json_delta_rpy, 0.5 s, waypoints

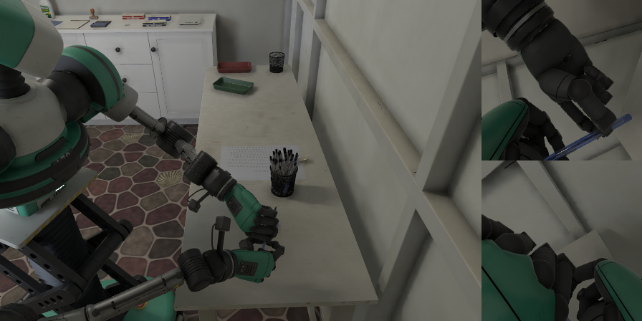R 583 83 863, -6 91 -40, 98 -2 -20, 0, tips 20 36 107, 22 53 107, 6 45 63, -10 43 56, -22 42 51. L 610 85 922, 78 42 -47, -44 89 6, 0, tips 18 -35 106, 19 -51 106, 7 -45 68, -10 -40 60, -21 -40 55. Camera 724 -475 1522, -27 76 -59, 94 33 -1

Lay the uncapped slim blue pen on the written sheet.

{"right": {"position": {"x": -0.2, "y": 0.1, "z": 0.3}, "thumb": {"thumb_x": 2.0, "thumb_y": 10.0, "thumb_z": -6.0}, "index": {"index_x": -1.0, "index_y": -9.0, "index_z": -5.0}, "middle": {"middle_x": 0.0, "middle_y": -0.1, "middle_z": 0.5}, "ring": {"ring_x": -0.2, "ring_y": -0.6, "ring_z": 0.5}, "little": {"little_x": 0.5, "little_y": -0.4, "little_z": 0.4}}, "left": {"position": {"x": -0.1, "y": -0.2, "z": -0.1}, "rotation": {"roll": -0.1, "pitch": 0.0, "yaw": 0.0}, "thumb": {"thumb_x": -0.1, "thumb_y": 0.3, "thumb_z": -0.4}, "index": {"index_x": -0.1, "index_y": 0.8, "index_z": 0.2}, "middle": {"middle_x": 0.1, "middle_y": -0.1, "middle_z": -0.9}, "ring": {"ring_x": 0.1, "ring_y": 0.2, "ring_z": -1.5}, "little": {"little_x": -0.3, "little_y": 0.1, "little_z": -1.0}}}
